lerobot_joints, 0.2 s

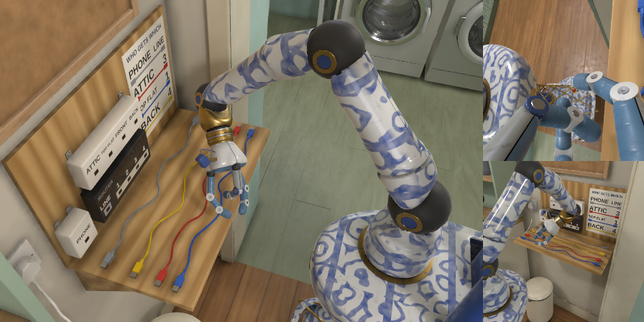R joints 16 35 4 100 30 88 9, 407 56 90, -47 64 -61, 62 -26 -74, 31, tips 0 29 102, 18 10 146, -18 10 146. Torso joints 511. Base. Camera 223 568 827, 22 -65 -73, -95 -33 0
{"j1.pos": 16.0, "j2.pos": 34.8, "j3.pos": 4.5, "j4.pos": 100.4, "j5.pos": 29.7, "j6.pos": 88.1, "j7.pos": 9.5, "grip.pos": 22, "thumb_x.pos": 0.0, "thumb_y.pos": 28.6, "thumb_z.pos": 102.3, "index_x.pos": 18.0, "index_y.pos": 10.3, "index_z.pos": 146.3, "middle_x.pos": -18.0, "middle_y.pos": 10.4, "middle_z.pos": 146.3, "t1.pos": 511.2, "forward.pos": 0.0, "left.pos": 0.0, "turn_left.pos": 0.0}

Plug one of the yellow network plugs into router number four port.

{"j1.pos": 13.9, "j2.pos": 36.3, "j3.pos": 2.7, "j4.pos": 98.3, "j5.pos": 41.0, "j6.pos": 81.7, "j7.pos": 25.3, "grip.pos": 21, "thumb_x.pos": 0.0, "thumb_y.pos": 28.1, "thumb_z.pos": 101.5, "index_x.pos": 17.9, "index_y.pos": 10.2, "index_z.pos": 146.2, "middle_x.pos": -17.8, "middle_y.pos": 10.2, "middle_z.pos": 146.2, "t1.pos": 511.2, "forward.pos": 0.0, "left.pos": 0.0, "turn_left.pos": 0.0}
